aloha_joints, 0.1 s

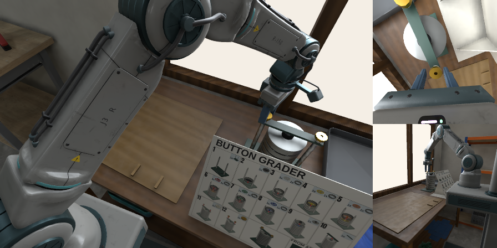R joints 26 45 -14 77 12 59 72, 564 -349 249, 0 0 -100, -91 41 0, 43. Torso joints 588. Base. Camera 59 -265 753, 59 21 -78, 35 -94 2
[0.454, 0.793, -0.253, 1.339, 0.207, 1.035, 1.257, 0.39, 0.588, 0.000, 0.000, 0.000]

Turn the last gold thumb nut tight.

[0.525, 0.780, -0.134, 1.344, 0.109, 1.023, 0.796, 0.39, 0.588, 0.000, 0.000, 0.000]
